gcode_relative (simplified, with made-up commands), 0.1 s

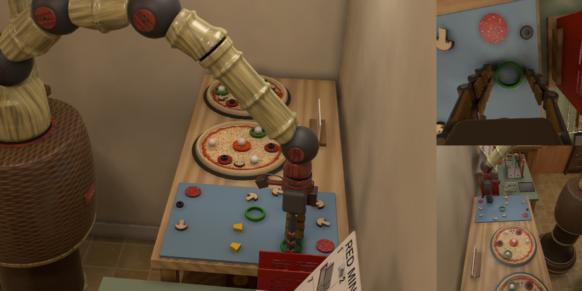R 753 -68 33, 1 0 -100, 0 -100 0, 63. Base. Camera 827 -1168 1042, -19 81 -56, 97 22 0

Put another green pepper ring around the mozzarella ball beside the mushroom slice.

G91 G1 X0.0 Y0.0 Z0.0 A0.0 B0.0 C0.0 S51.6
